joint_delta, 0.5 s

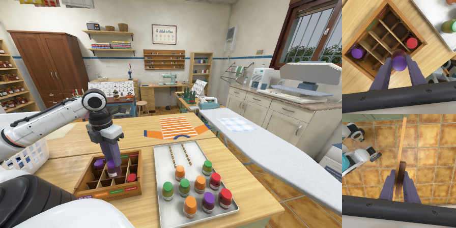R joints 147 64 -118 118 121 -101 4, 339 -300 296, 0 -1 -100, 73 -69 0, 19. L joints 107 118 -85 131 98 -110 35, 207 475 177, 1 -1 -100, 36 -93 1, 38. Torso joints 390. Base. Head 46 25. Camera 134 66 543, 63 65 -42, 72 -70 0

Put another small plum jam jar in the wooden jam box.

R499500500500499501500481 L338691598466514570186491 T501 B500500500 E499500
